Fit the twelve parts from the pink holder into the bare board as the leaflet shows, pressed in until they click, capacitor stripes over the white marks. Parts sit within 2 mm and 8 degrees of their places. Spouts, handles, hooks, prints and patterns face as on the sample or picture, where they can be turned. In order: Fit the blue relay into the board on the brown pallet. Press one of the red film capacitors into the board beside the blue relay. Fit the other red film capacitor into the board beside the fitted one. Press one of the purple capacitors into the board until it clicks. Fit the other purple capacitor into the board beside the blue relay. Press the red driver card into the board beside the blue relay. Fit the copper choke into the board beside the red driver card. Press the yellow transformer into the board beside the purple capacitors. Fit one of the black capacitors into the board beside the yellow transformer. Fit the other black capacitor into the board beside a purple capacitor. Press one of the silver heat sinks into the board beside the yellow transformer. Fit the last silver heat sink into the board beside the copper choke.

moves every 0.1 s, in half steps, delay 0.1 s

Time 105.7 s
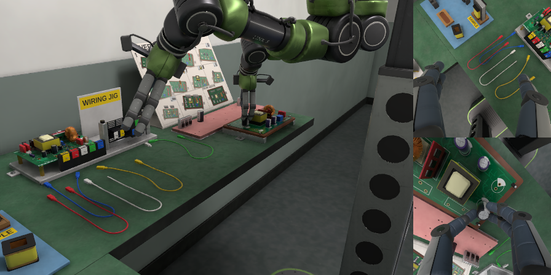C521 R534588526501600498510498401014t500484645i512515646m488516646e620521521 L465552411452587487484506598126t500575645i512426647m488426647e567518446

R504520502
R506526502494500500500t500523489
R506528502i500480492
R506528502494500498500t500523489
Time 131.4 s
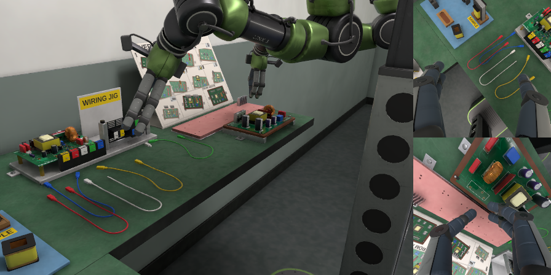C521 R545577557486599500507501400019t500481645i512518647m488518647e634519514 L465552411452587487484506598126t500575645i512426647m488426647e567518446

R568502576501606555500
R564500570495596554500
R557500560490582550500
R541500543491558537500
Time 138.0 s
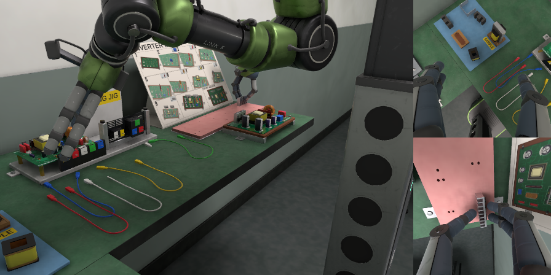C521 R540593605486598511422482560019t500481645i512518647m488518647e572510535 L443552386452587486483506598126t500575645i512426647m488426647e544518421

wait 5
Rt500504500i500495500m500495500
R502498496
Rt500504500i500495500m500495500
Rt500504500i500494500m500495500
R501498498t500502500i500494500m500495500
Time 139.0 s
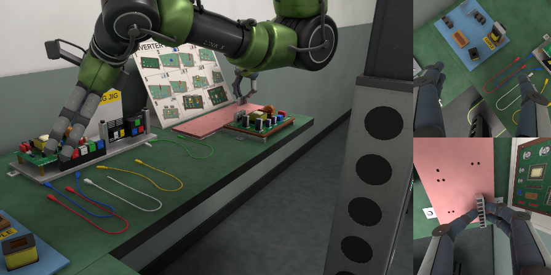C521 R540593604486598511422482560012t500485645i512514647m488514647e572510535 L443552386452587486483506598126t500575645i512426647m488426647e544518421

Rt500501500i500498500m500499500
Rt500504498i500497498m500497498
Rt500506498i500496498m500497498
R501492498t500507497i500495497m500495498
R501480498i500494498
R501460492508510506500t500507498m500494499
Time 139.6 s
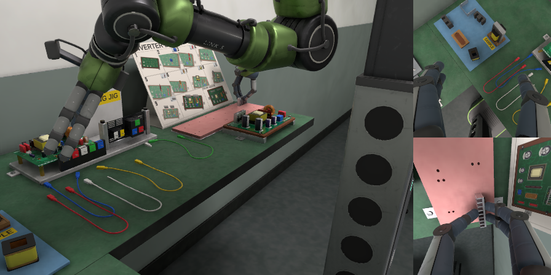C521 R540593604485598511422482560009t500486645i512512647m488512646e572510535 L443552386452587486483506598126t500575645i512426647m488426647e544518421

R503436482522524515500t500507498i500493498m500494498
R507426468529546525500t500508497i500492497m500493497
R509436452522574531500
R509458441505598535500
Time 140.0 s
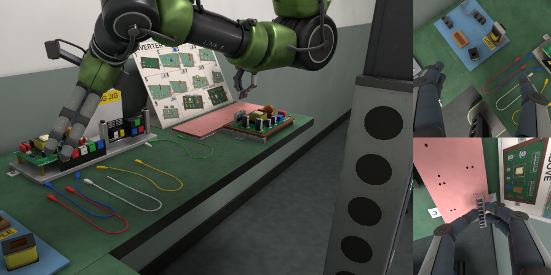C521 R540584603481596522431471567008t500487645i512512647m488512647e577515525 L443552386452587486483506598126t500575645i512426647m488426647e545518421

R509480437486614533500
R506492438469620528500
R506500438456622518500
R506502438449624509500
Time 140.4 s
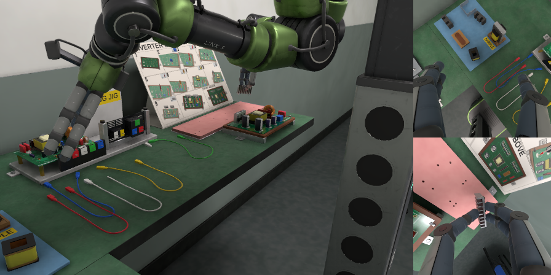C521 R542579593481593532489465593008t500487645i512512647m488512646e584520512 L443552385452587486483506598126t500575645i512426647m488426647e545518421

R507502436449626503500
R508502434457628499500
R509500432466628494500
R509500432473630491500
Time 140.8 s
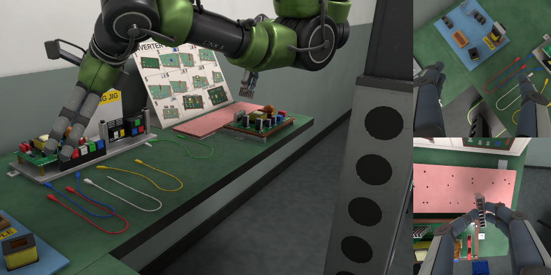C521 R543580582495599514558491581008t500487645i512512647m488512646e586520508 L443552386452587486483506598126t500575645i512426647m488426647e544518421

R507500431481630488500
R506500433485630483500
R506500433491628479500
R504504437495624476500
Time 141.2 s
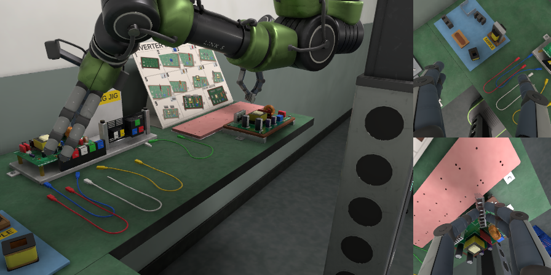C521 R544580571508600499598492519008t500487645i512512647m488512646e591521495 L443552386452587486483506598126t500575645i512426647m488426647e545518421

R505516441497612475500
R504526454498594478500
R502532468502564484500
R501528481502536490500
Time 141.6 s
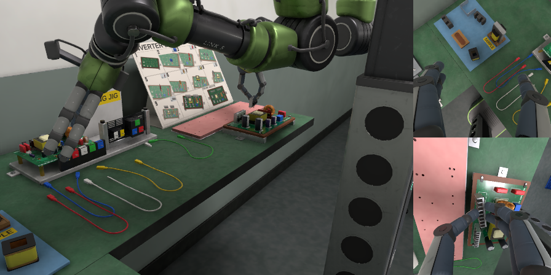C521 R545582561518598487586478454008t500487645i512512647m488512646e596521487 L443552386452587486483506598126t500575645i512426647m488426647e544518421

R502518490502516496500
hold
hold
hold
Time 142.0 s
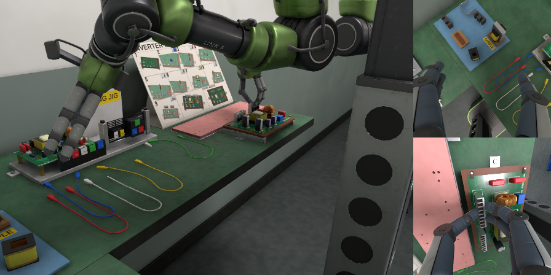C521 R545586558520597485577475441008t500487645i512512647m488512646e598521486 L443552386452587486483506598126t500575645i512426647m488426647e544518421

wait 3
R502502501502500501500
R504504502
R504508502502502501500
R503510499
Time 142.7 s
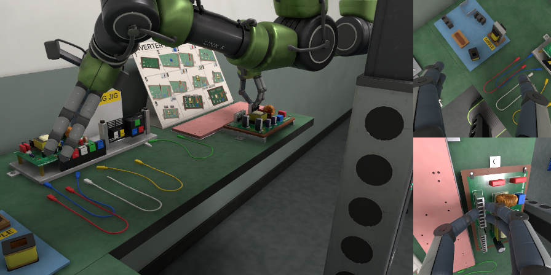C521 R545586559520597486577476441008t500487645i512512647m488512646e598521486 L443552386452587486483506598126t500575645i512426647m488426647e544518421

R503512499
R501512498
R501508498
hold
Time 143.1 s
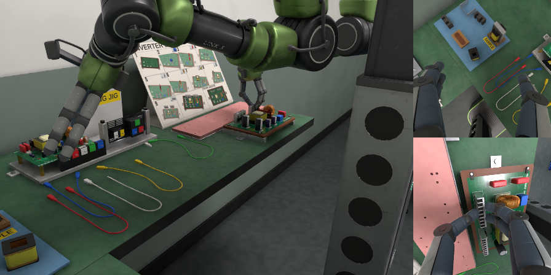C521 R546588559519597486576476440008t500487645i512512647m488512646e598521486 L443552386452587486483506598126t500575645i512426647m488426647e544518421

hold
hold
R501502498t500514494i500487495m500488496
R501504498501500498500t500522489i500481491m500482492
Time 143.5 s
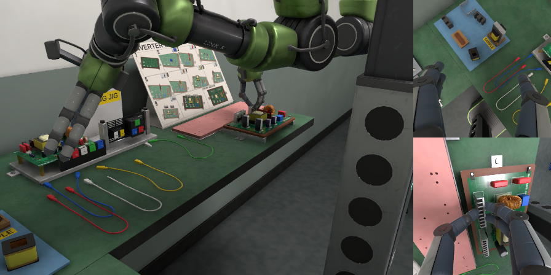C521 R546589559519597486576476440008t500487645i512512647m488512646e598521486 L443552386452587486483506598126t500575645i512426647m488426647e544518421

R500510500499500497500t500524487i500479490m500480491
R500516500497500497500
R500520500497500497500
R500526500497500497500i500479490
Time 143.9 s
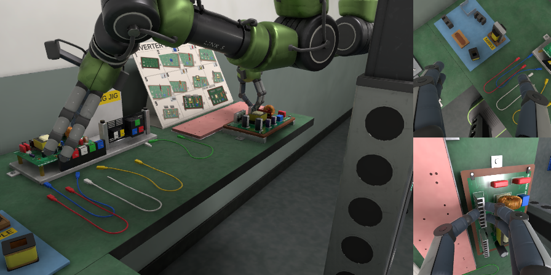C521 R545589559521597485576475440006t500488644i512511647m488512646e597521487 L443552385452587486483506598126t500575645i512426647m488426647e544518421

R500528500497500497500
R500528500
hold
hold
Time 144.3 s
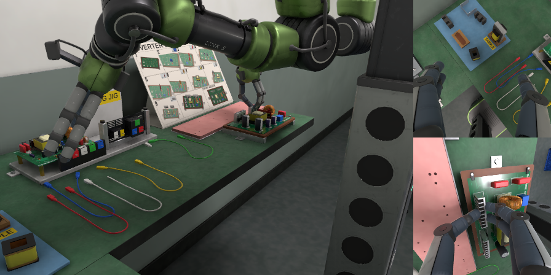C521 R545590559523596484575472440006t500489643i512512646m488513646e596521489 L443552385452586487483506598126t500575645i512426647m488426647e545518421

hold
R501516498
R501506498
R501500498
R501494498
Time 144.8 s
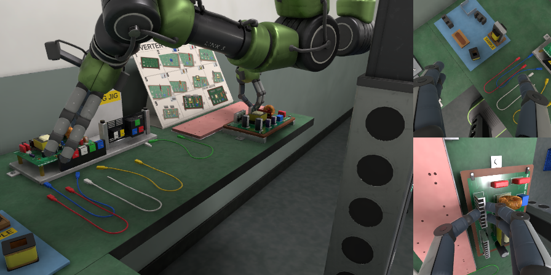C521 R545590559523596484575472440006t500489643i512512646m488513646e596521489 L443552385452587487483506598126t500575645i512426647m488426647e545518421

hold
R501494498
hold
hold
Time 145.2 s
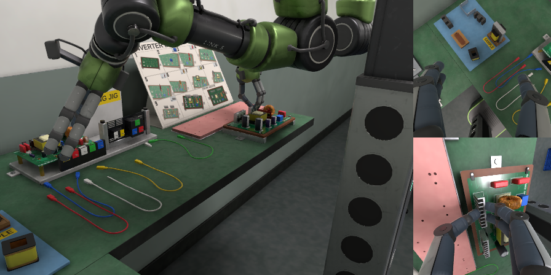C521 R545589559523596483575472441006t500489644i512512647m488512646e596521488 L443552386452587486483506598126t500575645i512426647m488426647e544518421

Rt500512495i500489496m500489496
Rt500501500i500501500m500501500
Rt500499500i500502500m500502500
Rt500498500i500503500m500503500
Rt500498499i500502499
